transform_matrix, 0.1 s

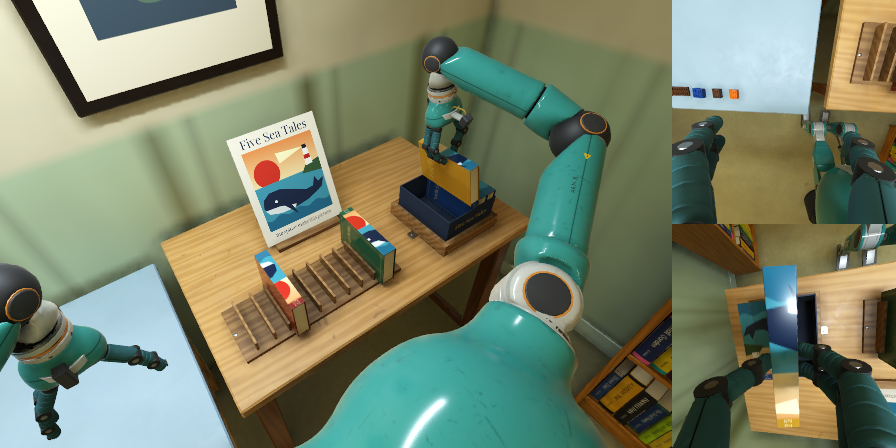R 481 -458 245, -12 -17 -98, 5 98 -18, 22, tips 0 -19 145, 12 20 146, -12 20 146. L 359 344 240, 0 0 -100, 0 -100 0, 126, tips 0 75 145, 12 -74 147, -12 -74 147. Base. Camera -28 170 783, 61 -37 -70, -56 -83 -5
right matrix: -0.992 0.048 -0.118 0.481 0.068 0.983 -0.170 -0.458 0.108 -0.176 -0.978 0.245; gripper: 0.022; thumb: 0.000 -0.019 0.145; index: 0.012 0.020 0.146; middle: -0.012 0.020 0.146
left matrix: 1.000 0.001 0.000 0.359 0.001 -1.000 0.000 0.344 0.000 0.000 -1.000 0.240; gripper: 0.126; thumb: 0.000 0.075 0.145; index: 0.012 -0.074 0.147; middle: -0.012 -0.074 0.147
base: 0.000 0.000 0.000

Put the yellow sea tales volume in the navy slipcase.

right matrix: -0.993 -0.016 -0.119 0.482 0.006 0.983 -0.183 -0.463 0.120 -0.183 -0.976 0.243; gripper: 0.007; thumb: 0.000 0.004 0.134; index: 0.012 0.002 0.140; middle: -0.012 0.002 0.139
left matrix: 1.000 0.001 0.000 0.359 0.001 -1.000 0.000 0.345 0.000 0.000 -1.000 0.240
